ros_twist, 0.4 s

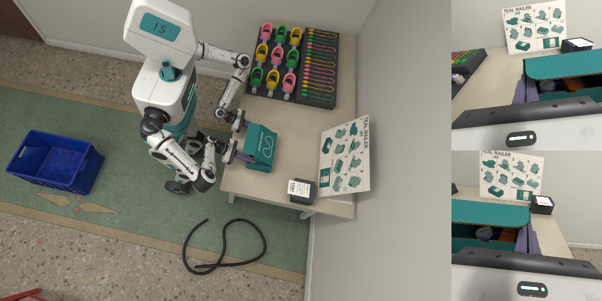R 511 -135 874, 94 -1 -34, -3 -100 -3, 2. L 514 66 876, 94 1 -33, 2 -100 2, 2. Base. Camera 461 -688 2159, -8 41 -91, 97 24 2

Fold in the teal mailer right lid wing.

right_twist: {linear: {x: 0.000, y: 0.000, z: 0.000}, angular: {x: 0.00, y: 0.00, z: 0.00}}
right_gripper: {position: 0.000}
left_twist: {linear: {x: 0.000, y: 0.000, z: 0.000}, angular: {x: 0.00, y: 0.00, z: 0.00}}
left_gripper: {position: 0.029}
cmd_vel: {linear: {x: 0.000, y: 0.000}, angular: {z: 0.000}}
